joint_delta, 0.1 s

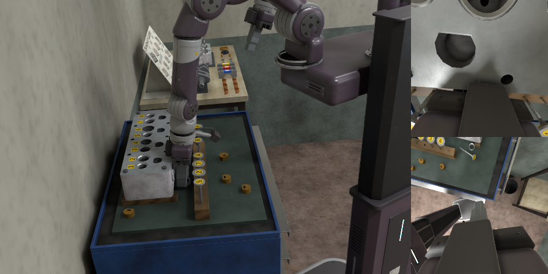R joints -43 23 14 105 40 26 -79, 343 160 273, 2 40 -92, 100 -4 0, 0. L joints 83 39 48 83 28 5 -52, 116 549 33, 5 9 -99, 85 -53 0, 36. Torso joints 956. Base. Camera -854 950 736, 78 -39 -48, -48 -87 -8

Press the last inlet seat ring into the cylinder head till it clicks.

R500484539478501500499500 L494625264657426477578464 T504 B500500500
